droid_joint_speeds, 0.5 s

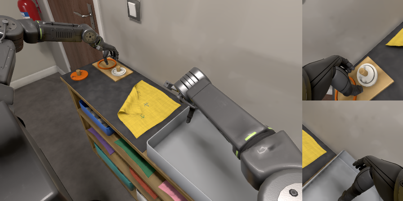R joints 117 38 -110 107 -106 68 -106, 557 -114 961, 0 0 -100, 100 0 0, 81, tips 13 -10 103, 18 89 104, 3 90 105, -11 90 102, -24 88 86. L joints -53 122 33 76 110 -35 8, 608 457 891, 1 0 -100, -100 0 -1, 46, tips 13 -10 105, 17 -69 105, 3 -70 106, -10 -67 102, -23 -68 93. Torso joints 602. Base. Camera 154 -286 1402, 52 50 -69, 71 -71 1

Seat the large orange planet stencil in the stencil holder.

[0.00, 0.00, 0.00, 0.00, 0.00, 0.00, 0.00, 0.00, 0.000, 0.000, 0.000, 0.000, 0.000, 0.000, 0.000, 0.000, 0.000, 0.000, 0.000, 0.000, 0.000, 0.000, 0.000, 0.62, -0.75, -0.19, 0.26, -0.39, -0.38, -0.28, 0.37, 0.000, 0.000, 0.000, 0.000, 0.000, 0.000, 0.000, 0.000, 0.000, 0.000, -0.004, 0.000, 0.000, -0.007, -0.002, 0.000, 0.000, 0.000, 0.000]
